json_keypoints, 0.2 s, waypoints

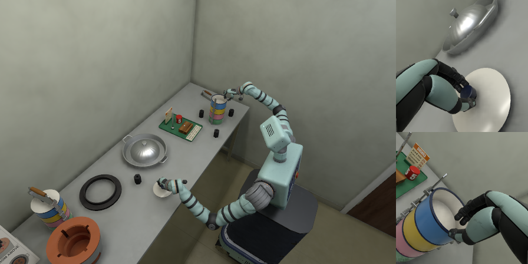R 603 -428 246, 23 -4 -97, 97 1 23, 17, tips 13 25 104, 18 54 105, 4 54 106. L 616 341 34, 17 -2 -99, -97 16 -17, 20, tips 12 -23 105, 18 -56 106, 3 -55 105. Base. Camera 119 941 1312, 32 -63 -71, -85 -52 8
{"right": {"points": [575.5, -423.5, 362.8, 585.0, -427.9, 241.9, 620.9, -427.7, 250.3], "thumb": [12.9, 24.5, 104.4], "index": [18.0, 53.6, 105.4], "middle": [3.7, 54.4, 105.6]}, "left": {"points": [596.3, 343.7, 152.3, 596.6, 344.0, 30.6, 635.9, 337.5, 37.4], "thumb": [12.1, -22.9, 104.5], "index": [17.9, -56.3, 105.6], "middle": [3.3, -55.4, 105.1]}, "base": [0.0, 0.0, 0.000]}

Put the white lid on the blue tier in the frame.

{"right": {"points": [575.4, -423.5, 362.9, 584.9, -428.0, 242.0, 620.8, -427.7, 250.4], "thumb": [12.3, 23.9, 104.4], "index": [18.0, 53.5, 105.4], "middle": [3.7, 54.5, 105.5]}, "left": {"points": [596.3, 343.8, 166.4, 603.9, 342.9, 45.9, 629.0, 338.8, 50.3], "thumb": [13.6, -38.0, 100.4], "index": [17.2, -45.3, 102.7], "middle": [3.5, -52.2, 104.0]}}
